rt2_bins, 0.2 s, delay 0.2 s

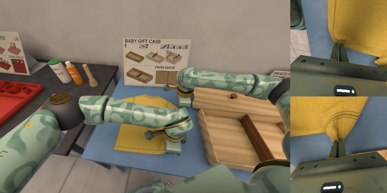R 422 -305 36, -5 -8 -100, 90 -44 -1, 4. L 272 -173 24, -5 -10 -99, 89 -45 0, 5. Base. Head -18 48. Camera 173 -25 495, 64 -21 -74, -31 -95 0

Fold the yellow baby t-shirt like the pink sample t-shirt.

0 127 127 123 131 125 129 212 127 129 127 134 125 128 225 128 128 128 128 128
